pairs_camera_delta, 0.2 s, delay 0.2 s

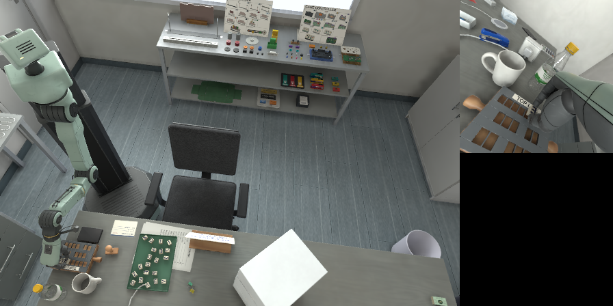R -785 513 1321, -5 55 84, -15 82 -55, 8, tips 19 37 148, 21 73 150, 9 54 76, -13 51 67. Base. Camera 1500, 5 -55 -84

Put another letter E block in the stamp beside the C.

position x=-1 y=+8 z=+13 rotation rx=+0.0 ry=-0.3 rz=-0.4 grip=-8 thumb thumb_x=+2 thumb_y=+13 thumb_z=-4 index index_x=+2 index_y=-12 index_z=-4 middle middle_x=+0 middle_y=-1 middle_z=+1 ring ring_x=+0 ring_y=+0 ring_z=+0 | base forward=+0 left=+0 turn_left=+0.0
